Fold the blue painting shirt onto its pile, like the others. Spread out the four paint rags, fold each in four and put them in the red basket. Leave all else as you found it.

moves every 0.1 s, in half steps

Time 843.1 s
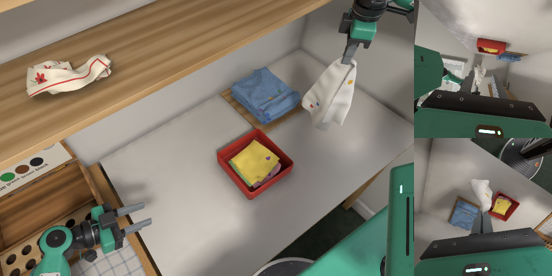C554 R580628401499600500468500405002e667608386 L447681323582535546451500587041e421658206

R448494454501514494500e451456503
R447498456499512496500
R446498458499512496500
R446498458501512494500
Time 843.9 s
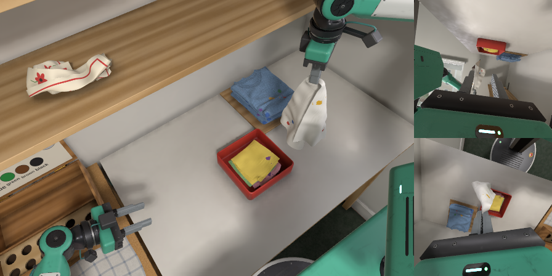C554 R556626383508600500451504413002e643592386 L447681323582535546451500587041e421658206

R446498455501510494500e433466491
R446500458501510494500e430470488
R446500458499512496500e429472486
R446500458499512496500e431474485
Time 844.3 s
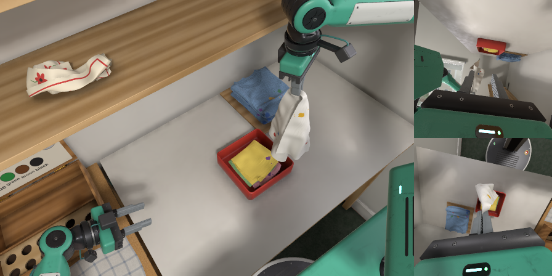C554 R545626375512599500445507417002e629585384 L447681323582535546451500587041e421658206

R446500458499510496500e430476484
R444504459501508494500e427480483
R445504460500506493500e426484482
R445506460498504494500e427486480
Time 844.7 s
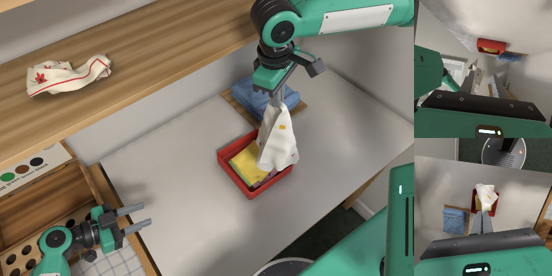C554 R531626365517599499440510421002e614580380 L447681323582535546451500587041e421658206

R445508460499504496500
R445508463499504496500
R443510464499504496500
R443512464498504494500e424498473
